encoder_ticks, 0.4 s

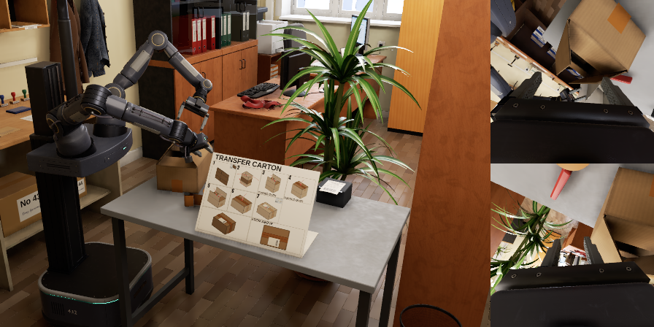R joints 23 56 34 77 6 40 63, 618 -65 199, 22 76 -62, -91 -7 -41, 42. L joints 27 33 4 96 32 71 85, 448 215 230, -1 -83 -56, 83 31 -47, 110. Torso joints 560. Base. Camera 1272 -1899 932, -23 90 -37, 97 26 2
2305,2685,2431,2928,2115,2504,2769,42,2358,2420,2092,3137,2408,2860,3009,110,560,0,0,2048

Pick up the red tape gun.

2150,2689,2273,2852,2098,2494,3004,42,2312,2382,2093,3142,2342,2817,2983,110,560,0,0,2048
